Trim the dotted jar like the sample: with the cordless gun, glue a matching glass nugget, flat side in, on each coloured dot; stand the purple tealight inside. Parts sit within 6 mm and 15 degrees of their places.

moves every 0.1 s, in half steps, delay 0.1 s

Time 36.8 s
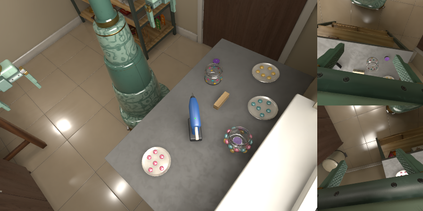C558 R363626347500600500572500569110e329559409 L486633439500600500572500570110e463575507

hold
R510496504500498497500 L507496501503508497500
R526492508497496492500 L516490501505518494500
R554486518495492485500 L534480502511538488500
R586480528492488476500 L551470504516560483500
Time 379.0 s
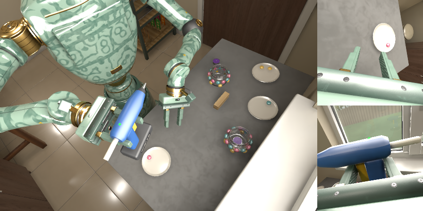C558 R472605298593500463463500407051e349602316 L484681333483577439409464480044e513651435

L407538419477550460500e437506430
L428546439483538469500e444506447
L454540461488526479500e461504466
L478528480492514487500
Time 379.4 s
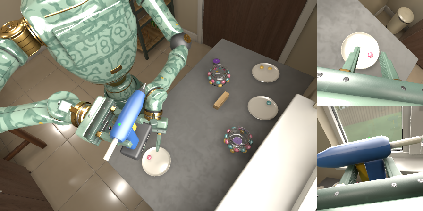C558 R472605298593500463463500407051e349602316 L463688314481572433402494521044e500652418

L492518494496506495500
hold
R499498502
hold
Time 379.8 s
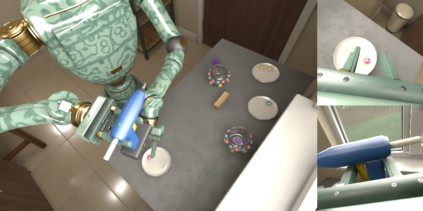C558 R473605298593500463463500407051e349602316 L460691311481571432404500528044e497652416

hold
hold
L502500501
hold
hold
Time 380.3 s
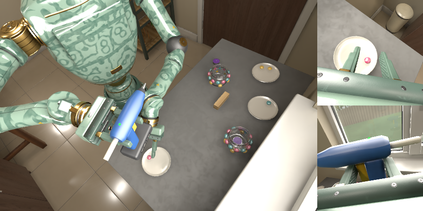C558 R472605298593500463463500407051e349602316 L460692311481571432404500527044e497652416

L502506501500488500480
L502516501500474500500
L501526503500456500500
L502536504501446498500
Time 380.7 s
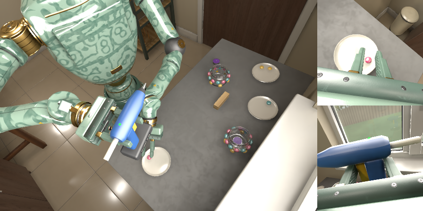C558 R473605298593500463463500407051e349602316 L461694311489571430401500515024e495654417

L501536503501454498500
L501532503500472500500
L501524503498486499500
L501516503
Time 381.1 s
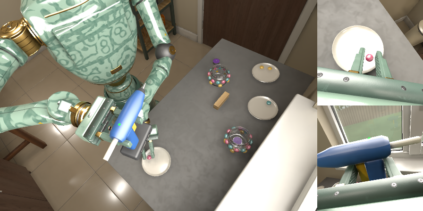C558 R472605298593500463463500407051e349602316 L461702312509571430401500487024e484660417

L499506502
L499502502500500500491
hold
hold
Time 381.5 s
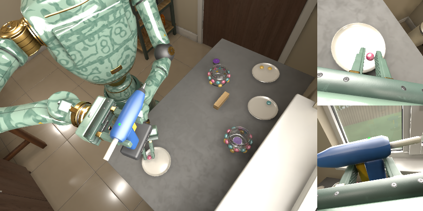C558 R472605298593500463463500407051e349602316 L461703312510571430401500486017e482661417

L500498500
hold
L500498500500500500497
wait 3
L499498502
hold
L499498502
hold
hold
L500490500
L499478502
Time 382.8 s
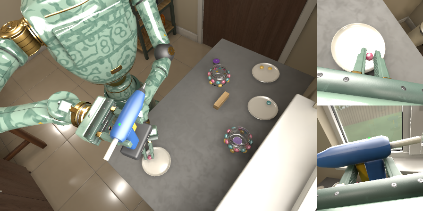C558 R472605298593500463463500407051e349602316 L461703312510571430401500486017e482661417

L504456505499496504500
L508436510499492512500
L516420519497484522500e510508514
L524412529497476532500
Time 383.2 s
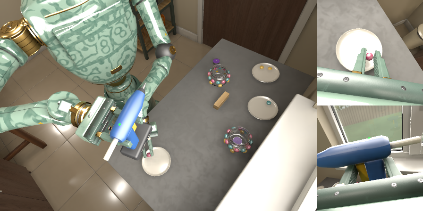C558 R472605298593500463463500407051e349602316 L462694313509571430402496483017e484660418

L533420540497470539500
L542436548497466544500
L546454556497464547500
R501498503 L551464559499462548500
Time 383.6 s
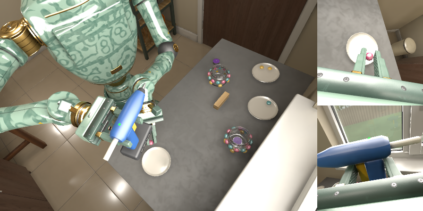C558 R472605298593500463463500407051e349602316 L468678320504571430412470464017e486664424

R504502508 L552468562499462548500e494526547
R511508515 L554470563500462549500e492524543
R522518525500498500500e524508497 L552470562502462550500e494518537
R532526534500496500500e534514497 L552472562503464548500e497514532
